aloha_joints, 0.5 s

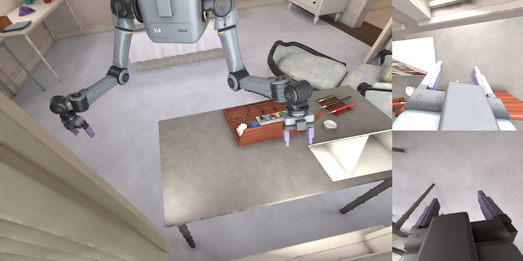R joints 22 13 7 77 41 -105 -51, 520 -439 67, 0 0 -100, 0 -100 0, 94. L joints 17 15 38 95 -6 -96 -28, 472 616 169, 27 26 -93, 15 -96 -22, 72. Torso joints 447. Base. Camera 992 375 789, -62 -22 -75, -23 97 -9
[0.295, 0.258, 0.672, 1.667, -0.103, -1.676, -0.488, 0.77, 0.389, 0.232, 0.117, 1.349, 0.716, -1.830, -0.898, 1.00, 0.447, 0.000, 0.000, 0.000]

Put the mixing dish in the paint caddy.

[0.310, 0.374, 0.870, 1.549, -0.089, -1.652, -0.526, 0.77, 0.388, 0.233, 0.116, 1.349, 0.716, -1.830, -0.898, 1.00, 0.447, 0.000, 0.000, 0.000]
